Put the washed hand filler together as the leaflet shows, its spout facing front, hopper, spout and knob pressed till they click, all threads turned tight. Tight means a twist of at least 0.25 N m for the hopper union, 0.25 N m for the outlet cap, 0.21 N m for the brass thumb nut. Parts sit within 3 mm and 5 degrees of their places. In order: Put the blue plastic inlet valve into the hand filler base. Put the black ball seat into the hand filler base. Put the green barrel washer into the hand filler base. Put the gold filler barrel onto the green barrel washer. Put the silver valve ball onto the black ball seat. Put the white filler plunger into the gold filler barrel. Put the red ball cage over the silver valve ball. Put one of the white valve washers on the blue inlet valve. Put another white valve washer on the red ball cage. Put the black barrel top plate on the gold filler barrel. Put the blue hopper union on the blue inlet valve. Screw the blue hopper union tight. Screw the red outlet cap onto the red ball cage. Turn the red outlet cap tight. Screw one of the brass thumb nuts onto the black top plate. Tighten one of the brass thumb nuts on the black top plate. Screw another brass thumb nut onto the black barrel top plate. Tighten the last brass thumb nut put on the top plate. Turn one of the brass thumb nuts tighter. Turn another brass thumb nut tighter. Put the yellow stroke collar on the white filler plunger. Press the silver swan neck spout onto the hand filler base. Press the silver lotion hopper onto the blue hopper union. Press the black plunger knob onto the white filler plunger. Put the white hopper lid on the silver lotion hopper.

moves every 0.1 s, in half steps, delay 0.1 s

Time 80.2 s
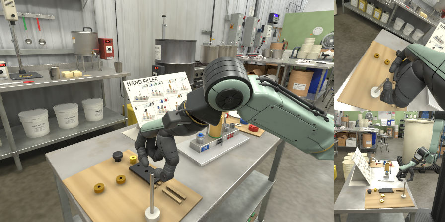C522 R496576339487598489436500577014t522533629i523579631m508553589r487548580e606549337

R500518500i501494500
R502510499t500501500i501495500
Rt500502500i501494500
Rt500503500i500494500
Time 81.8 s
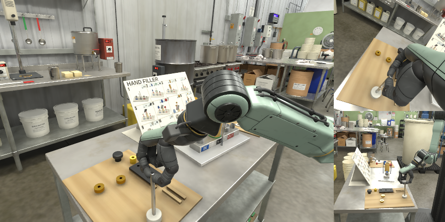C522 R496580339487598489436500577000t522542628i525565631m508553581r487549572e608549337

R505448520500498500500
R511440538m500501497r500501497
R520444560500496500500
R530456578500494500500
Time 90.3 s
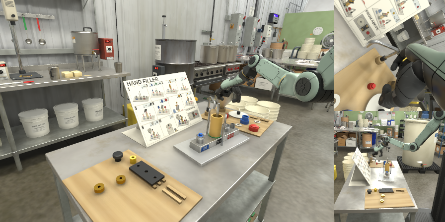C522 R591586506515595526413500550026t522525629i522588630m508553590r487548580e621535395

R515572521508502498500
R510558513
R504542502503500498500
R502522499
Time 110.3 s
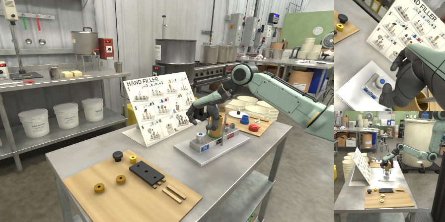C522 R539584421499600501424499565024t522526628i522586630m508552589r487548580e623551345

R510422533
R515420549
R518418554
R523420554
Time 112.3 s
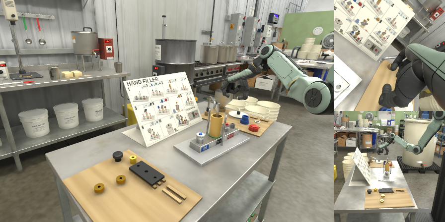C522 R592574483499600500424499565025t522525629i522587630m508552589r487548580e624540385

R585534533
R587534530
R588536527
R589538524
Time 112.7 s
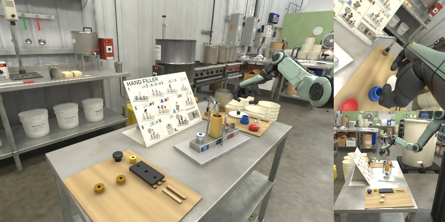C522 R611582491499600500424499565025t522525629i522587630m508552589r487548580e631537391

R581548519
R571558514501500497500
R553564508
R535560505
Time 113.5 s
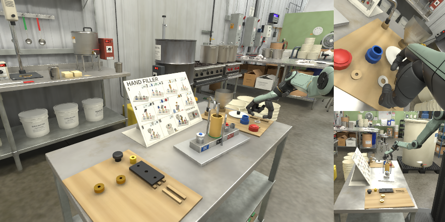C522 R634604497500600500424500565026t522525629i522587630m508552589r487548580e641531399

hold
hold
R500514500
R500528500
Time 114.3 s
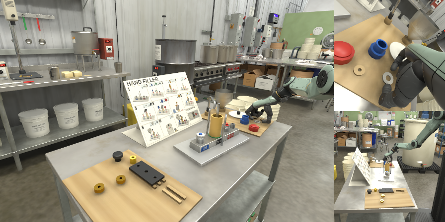C522 R634610497500600500424500565026t522525629i522587630m508552589r487548580e641530400

hold
hold
Rt500504500i500497500
Rt500505500i500495500
hold
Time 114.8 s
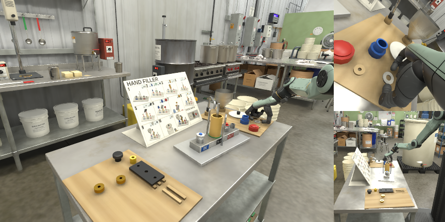C522 R634611497500600500424500565024t522526629i522587630m508552589r487548580e642530400

Rt500503500i500495500
Ri500495500
Ri500495500
Rt500502500i501495500
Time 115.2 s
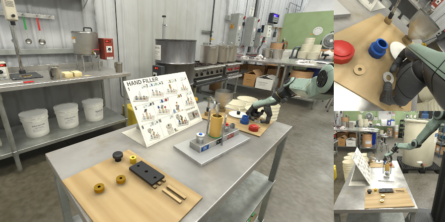C522 R634611497500600500424500565016t522531629i523580630m508552589r487548580e642530400

Rt500503500i500495500
Rt500504500i500495500
Rt500501499i500499499
R500502500t501503498i501497498m500500496r500500497
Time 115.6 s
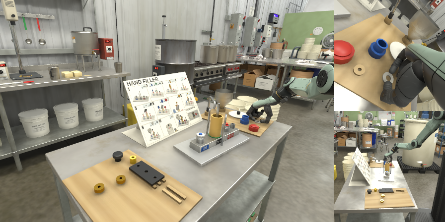C522 R634610497500600500424500565013t522532630i523576631m508552589r487548580e641530400

Rr500500496
R500502500t500504498i501495498m500500496
Rm500500496r500500496
hold
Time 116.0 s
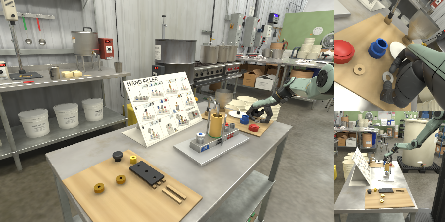C522 R634611497500600500424500565013t523533629i524577631m508553585r487548576e642530400

Rm500500496r500500497
Rm500500496r500501497
R499504498
Rm500501498r500501498
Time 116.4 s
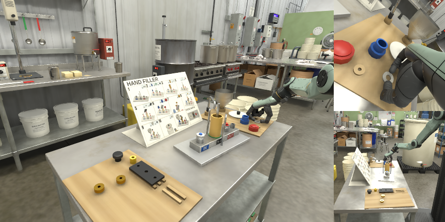C522 R634611497500600500424500565013t523533629i524577631m508553580r487549571e642530400

hold
Rr500502499
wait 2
R497484499
R495464499
R486446496
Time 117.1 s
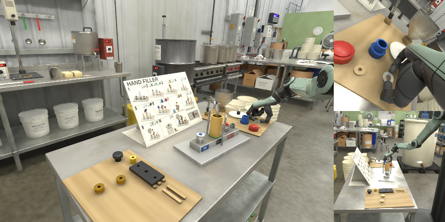C522 R634609496500600500424500565013t522533629i524577631m508554578r487551570e641531400

R476436491
R460426484
R448424479
R434438472
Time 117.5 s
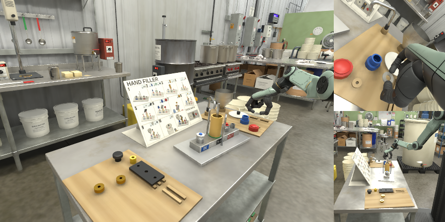C522 R630598495500600501424500565013t522533629i524577631m508554578r487551570e638535394

R423456464
R416472457
R414484453498500501500
R416490448
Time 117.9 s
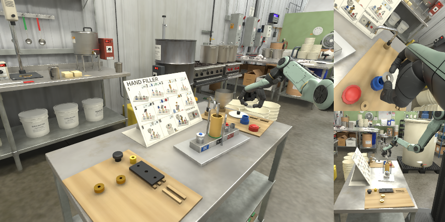C522 R613585487501600501424500565013t522533629i524577631m508554578r487551570e631540386

R418490444
R422488439
R425488435
R430490432
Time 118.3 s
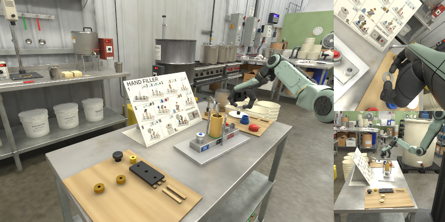C522 R595582474501600501424500565013t522533629i524577631m508554578r487551570e625545375

R433490430
R437492426
R443496424
R457516439
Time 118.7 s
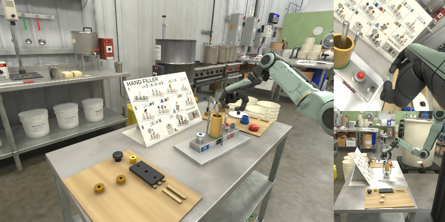C522 R580580459501600501424500565013t522533629i524577631m508554578r487551570e622548362

R473538458
R485544479
R496538493
R500522500
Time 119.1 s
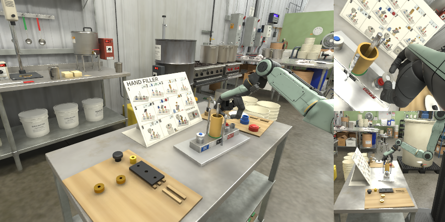C522 R573586448501600500424500565013t522533629i524577631m508554578r487551570e623550353

hold
hold
R500500500
hold
R503506501
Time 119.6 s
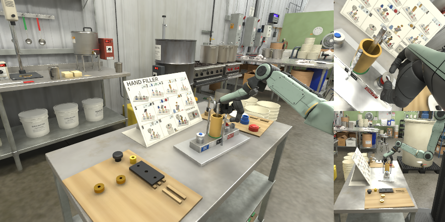C522 R573589448500600500424500565013t522533629i524577631m508554578r487551570e623550352

R502508499499500503500
R501510497
R502510499500500500500
R500510500
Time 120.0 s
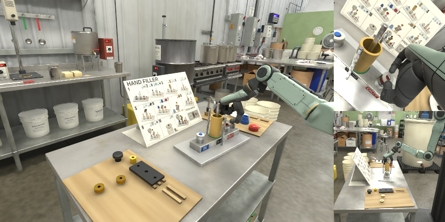C522 R573591448499600500424499565013t522533629i524577631m508554578r487551570e624550351

R500510500
R500510500
R500510500
R500506500
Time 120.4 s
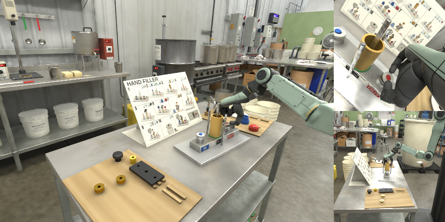C522 R574593448499600500424500565013t522533629i524577631m508554578r487551570e624550351

hold
hold
Rt500501500i501497499
Rt499500500i500499500
R500500500500498500500t500499500i500501500
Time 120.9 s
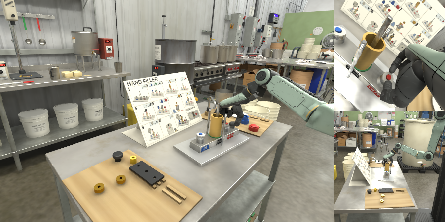C522 R574594448499600500424500565013t522533629i524577631m508554578r487551570e624550351

hold
Rt501498500i500502500
Rt500496500i499506500m500499505r500498504
R500494500t500494500i499507499m500500507r500499506
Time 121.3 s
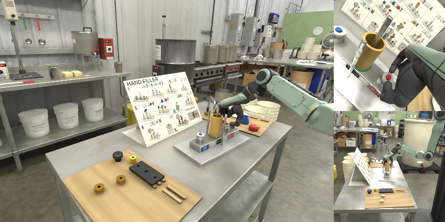C522 R574594448499600500423500564015t522532629i524578631m508554578r487551570e624550351

R500488500500502500500t500497499m500500507r500499506
R500478500m500500506r500499505
R500470500r500499504
R500478500
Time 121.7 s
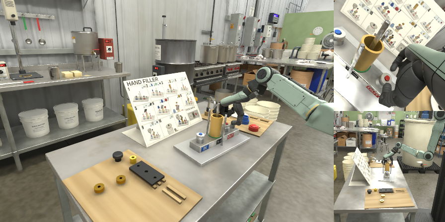C522 R574591448499600500424500565023t522527628i523585630m508553587r487549577e624550351

Rm500500501
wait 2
Ri500500501
Rt500498505i498504507
Rt500487515i497516516
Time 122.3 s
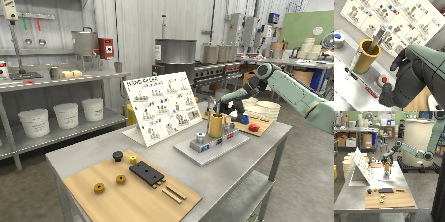C522 R574588448499600500424500565023t522528628i523585631m508553589r487549579e624550352

Rt500474520i497530517
Rt500467513i499532509
Rt498474503
Rt497486499i501508499
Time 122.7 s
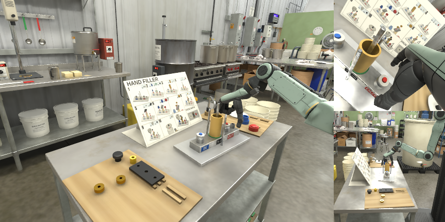C522 R574588448499600500424500565072t522496649i519621649m508553589r487549579e624550352

hold
Rt499498500
hold
hold
R500480500t500502501i500498501
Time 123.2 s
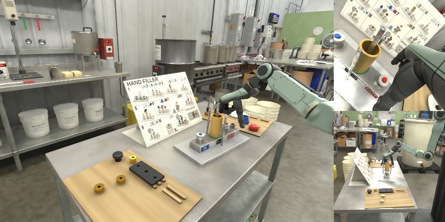C522 R574588448499600500424500565082t520487647i520623649m508553589r487549579e624550352

R498458501t500505501i500495501
R489440502500504500500t500508501i500491501
R480428502498508501500t499510500i499490500
R466418506497512502500t499510500i499490500
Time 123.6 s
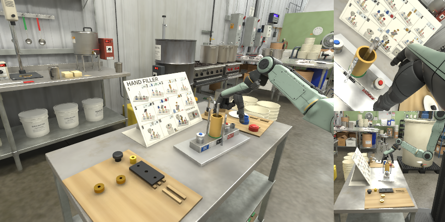C522 R573580448499600500425499566073t520493649i520617650m508553589r487549579e623550354

R455414506495516503500t500510500i500491500
R449410507496518505500t500505500i500496500
R447410506496518505500t500505500i500496500
R443414501494520506500t500501500i500499500
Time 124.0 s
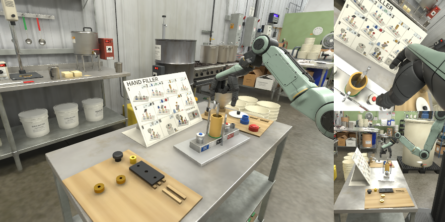C522 R564561449496600498433499574056t519504649i519605650m508553589r487549579e618548363

R434426499494522506500t500505500i500496500m500500499r500500499
R421462496495526508500t500501500i500499500m500500501r500500501
R409498491494532510500t500501500m500500501r500500501
R405524484494534510500t500501500
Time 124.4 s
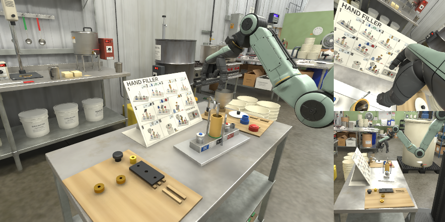C522 R551547449492600496445499583051t519508649i519603650m508553589r487549579e608544371

R406536479496534509500
R409542472497534511500
R413544468498534513500
R418546460500534512500
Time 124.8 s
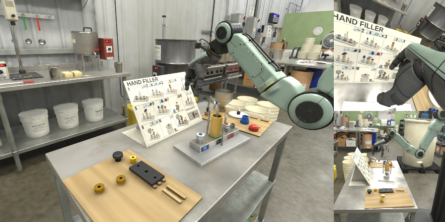C522 R530552445484599494468500595050t519509649i519603650m508553590r487549580e601544368

R419546453500534512500
R423544445500534512500
R428542441501534513500
R433542435501534513500
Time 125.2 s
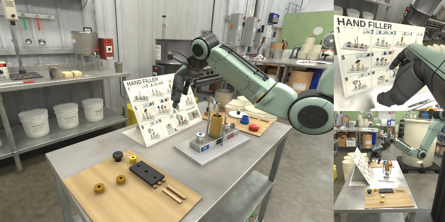C522 R511562436474597499494500600050t519509649i519603650m508553590r487549580e595544361

R441544428502536511500
R447544422502536511500
R453542416503534512500
R463542410503534512500
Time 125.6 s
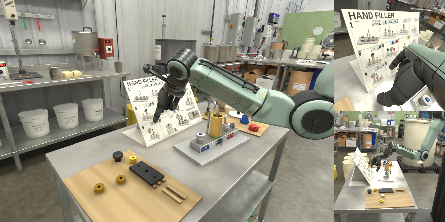C522 R495572419466594509525499597050t519509649i519603650m508553590r487549580e589543354

R471542408503534510500
R479540406503532510500
R487540403503532510500
R495542401505530509500
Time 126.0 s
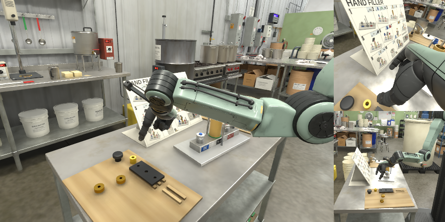C522 R488581399462590522549499587050t519509649i519603650m508553590r487549580e583541346

R499542405504528507500
R503550431502520503500
R502556457499512503500
R502554480498506501500
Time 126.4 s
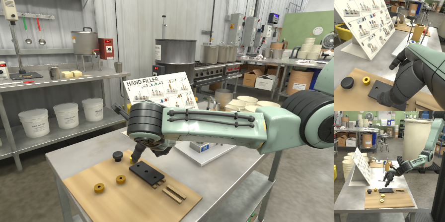C522 R488591380463587534566499575050t519509649i519603650m508553590r487549580e578538338

R502542496
R501522502
hold
hold
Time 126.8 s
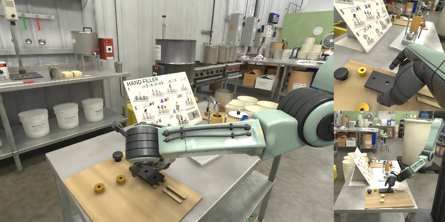C522 R489600378463586535568499573050t519509649i519603650m508553590r487549580e576537337

R500514500498500501500t500502500i500499500
R500526500t500505500i500496500
R500526500t500505500
R501518497t500505500i500496500
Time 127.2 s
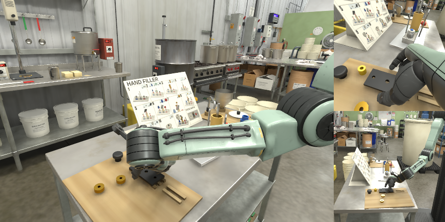C522 R489603378463587534568500574049t519510649i519602650m508553590r487549580e575537337

R502510499t500505500i500496500
Ri500495500
Rt500504500i500495500
R500502500t500504500i500495500
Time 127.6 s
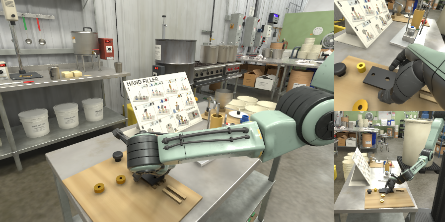C522 R489606378463586534568500574040t520516649i520597650m508553590r487549580e575537337

Rt500504500i500495500
Ri500495500
Rt500504500i500494500
Rt499502500i500497500
